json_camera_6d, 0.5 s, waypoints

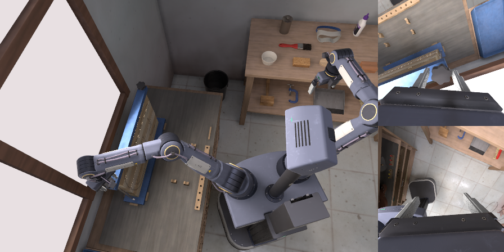R 658 -188 1281, 9 45 89, 96 -27 4, 110. L -352 251 1146, 10 45 89, -62 73 -30, 57. Base. Camera 1517, -9 -45 -89
{"right": {"position": [0.658, -0.188, 1.281], "rotation": [-0.258, -0.851, 0.457, 0.962, -0.272, 0.037], "gripper": 0.110}, "left": {"position": [-0.352, 0.251, 1.146], "rotation": [0.781, 0.519, -0.346, -0.617, 0.728, -0.300], "gripper": 0.057}, "base": [0.000, 0.000, 0.000]}

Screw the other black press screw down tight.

{"right": {"position": [0.659, -0.188, 1.281], "rotation": [-0.258, -0.851, 0.456, 0.962, -0.272, 0.038], "gripper": 0.110}, "left": {"position": [-0.351, 0.251, 1.145], "rotation": [0.779, 0.523, -0.347, -0.620, 0.725, -0.299], "gripper": 0.017}, "base": [-0.001, 0.000, 0.000]}
